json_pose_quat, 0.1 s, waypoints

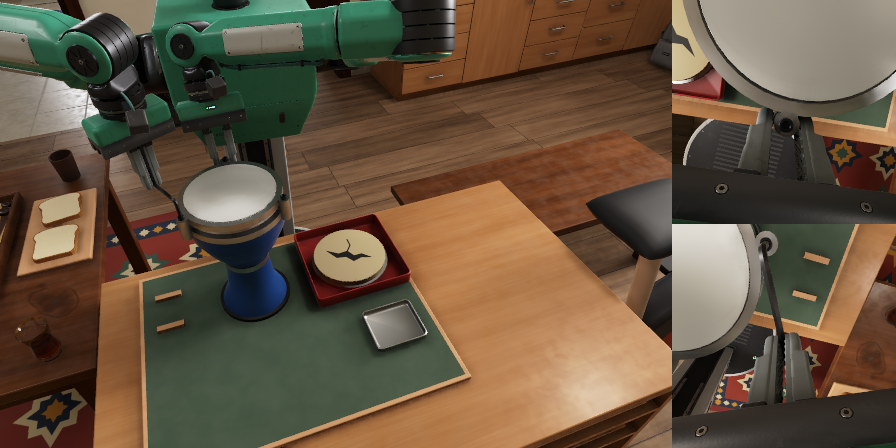R 471 -163 322, 0 0 -100, 52 -86 1, 4. L 384 -49 269, 34 5 -94, 9 -100 -2, 18. Base. Camera 1113 7 753, -72 14 -68, 23 97 -4
{"right": {"position": [0.471, -0.163, 0.322], "rotation": [0.002, 0.963, 0.269, 0.002], "gripper": 0.004}, "left": {"position": [0.384, -0.049, 0.269], "rotation": [0.016, -0.984, -0.045, -0.171], "gripper": 0.018}, "base": [0.000, 0.000, 0.000]}

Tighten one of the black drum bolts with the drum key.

{"right": {"position": [0.467, -0.156, 0.317], "rotation": [-0.004, 0.969, 0.246, 0.000], "gripper": 0.000}, "left": {"position": [0.384, -0.052, 0.270], "rotation": [0.008, -0.985, -0.040, -0.169], "gripper": 0.000}}
